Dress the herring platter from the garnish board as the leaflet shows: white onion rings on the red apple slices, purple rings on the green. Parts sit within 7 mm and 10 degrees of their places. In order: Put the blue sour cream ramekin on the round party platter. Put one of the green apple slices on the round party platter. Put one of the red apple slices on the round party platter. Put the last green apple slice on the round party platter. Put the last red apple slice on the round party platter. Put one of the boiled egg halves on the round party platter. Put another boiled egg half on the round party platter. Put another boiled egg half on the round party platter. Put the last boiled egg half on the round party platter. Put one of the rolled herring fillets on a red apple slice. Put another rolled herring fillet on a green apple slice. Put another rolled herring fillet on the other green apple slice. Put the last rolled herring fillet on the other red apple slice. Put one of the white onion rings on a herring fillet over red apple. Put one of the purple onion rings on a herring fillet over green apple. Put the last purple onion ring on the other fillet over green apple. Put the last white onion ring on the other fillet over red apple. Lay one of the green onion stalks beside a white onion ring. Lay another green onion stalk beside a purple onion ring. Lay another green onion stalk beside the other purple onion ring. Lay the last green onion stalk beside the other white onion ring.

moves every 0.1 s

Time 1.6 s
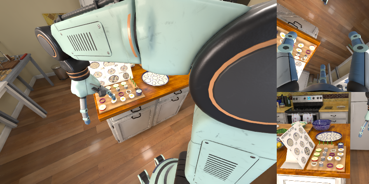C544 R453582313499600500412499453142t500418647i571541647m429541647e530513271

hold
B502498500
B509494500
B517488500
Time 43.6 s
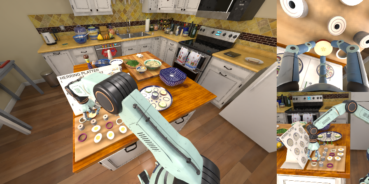C544 R417646342500600500406500466050t500468646i529517646m472516646e485551300

R504477502
R509471503
R521468507
R533470511
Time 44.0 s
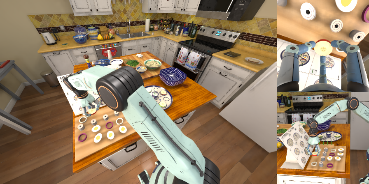C544 R422635344500600501406500466049t500468646i529517646m472516646e491544298

R541477514
R544484516499500499500
R545490516
R546493516
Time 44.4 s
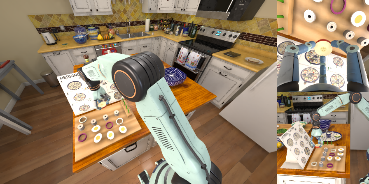C544 R441627351500600500406500466049t500468646i529517646m472516646e503534298

R547496516
R548498517
R547501517
R547503516
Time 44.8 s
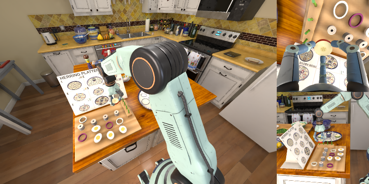C544 R462626358500600500406500466049t500468646i529517646m472516646e513528298

R546504516
R546505516
R546506517500500500500
R546508516
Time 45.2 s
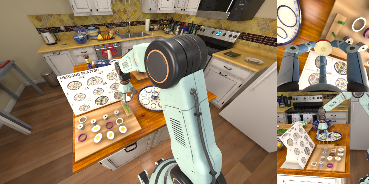C544 R482628366500600500406499466049t500468646i529517646m472516646e522526299

R545510516
R545511516
R545513516
R543515515
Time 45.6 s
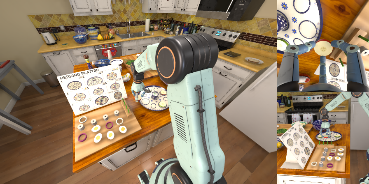C544 R503633373499600500406499466049t500468646i529517646m472516646e528526303

R536517512i494497498m505496498
R528517509
R518514506
R510512503
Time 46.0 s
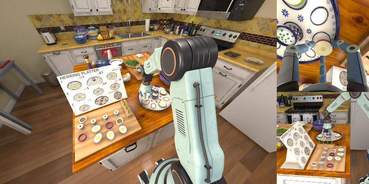C544 R515641377500600500406500466049t500468646i529517646m471516646e531529308

R504507502
hold
hold
hold
R499506500
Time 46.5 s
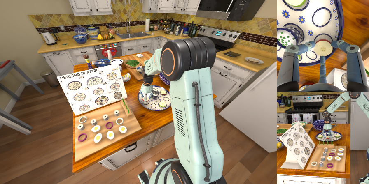C544 R516642378500600500406500466049t500468646i529517646m471516646e532529309

R499512500
R499513500
R500510500
R500506500
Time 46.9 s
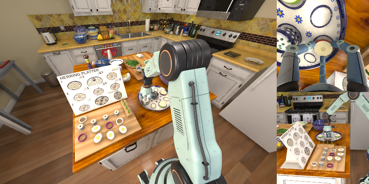C544 R516647378500600500406500466049t500468646i529517646m471516646e531531311

R500504500t500503499i496497499m505498499
R500503500t500501500i499499500m502499500
Rt500499500i501501500m499500500
Rt500497500i503502500m497501500
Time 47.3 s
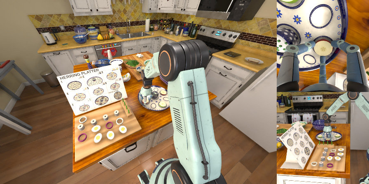C544 R516649378500600500406500466051t500467647i530517647m471516647e531532311

R500500500t500495500i504503500m495502500
hold
Rt500496500i502501500m498502500
R500499500t500498500
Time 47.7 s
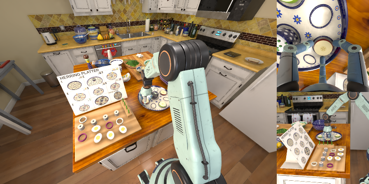C544 R516649378500600500406500466060t500462647i533520647m466518646e531532311

R500493500
R500486499
R497478495
R492473488
